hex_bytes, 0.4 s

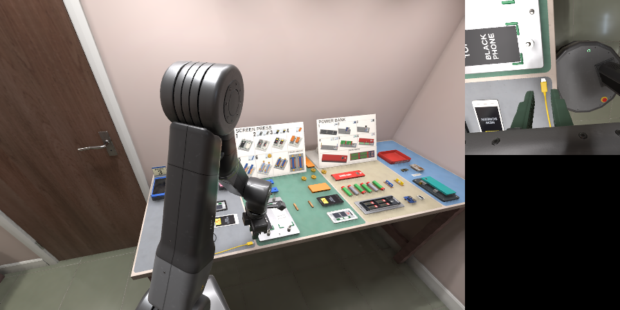R 81 640 395, 0 100 0, 21 0 -98, 23. Base. Camera 1516, 0 58 82, 100 0 0

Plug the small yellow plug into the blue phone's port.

77781399380780D7D9CB2800800800
